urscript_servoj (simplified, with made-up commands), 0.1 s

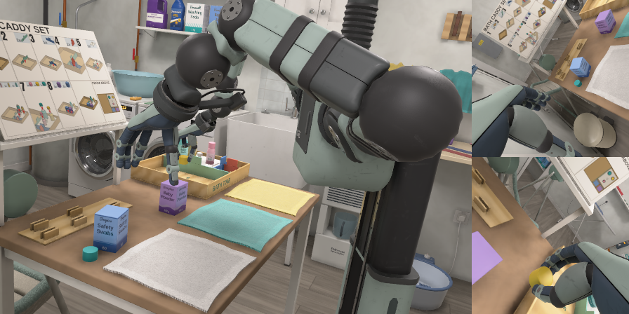R joints 142 4 -23 136 -8 30 4, 414 -336 141, 0 -1 -100, 92 -40 0, 22, tips 13 21 104, 20 56 106, 5 55 105, -8 36 47. L joints 142 79 65 125 68 -17 -76, 408 277 284, 0 0 -100, -76 64 0, 81, tips 13 10 103, 18 -89 104, 3 -89 105, -11 -90 102. Torso joints 753. Base. Camera 309 889 480, -4 -97 -25, -99 1 12
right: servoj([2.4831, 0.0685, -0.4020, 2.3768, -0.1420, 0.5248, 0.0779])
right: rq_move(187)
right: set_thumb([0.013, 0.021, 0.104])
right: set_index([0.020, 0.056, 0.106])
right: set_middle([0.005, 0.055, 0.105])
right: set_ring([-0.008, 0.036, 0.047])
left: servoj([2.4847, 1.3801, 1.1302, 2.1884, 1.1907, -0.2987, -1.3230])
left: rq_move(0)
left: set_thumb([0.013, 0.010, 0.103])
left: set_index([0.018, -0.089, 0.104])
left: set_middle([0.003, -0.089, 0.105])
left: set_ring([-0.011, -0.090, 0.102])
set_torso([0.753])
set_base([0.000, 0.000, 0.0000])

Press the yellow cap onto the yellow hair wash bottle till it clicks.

right: servoj([2.5411, 0.1143, -0.4729, 2.3432, -0.1650, 0.4433, 0.0145])
right: rq_move(233)
right: set_thumb([0.015, 0.040, 0.098])
right: set_index([0.019, 0.045, 0.102])
right: set_middle([0.005, 0.046, 0.101])
left: servoj([2.4839, 1.3788, 1.1300, 2.1876, 1.1896, -0.2983, -1.3226])
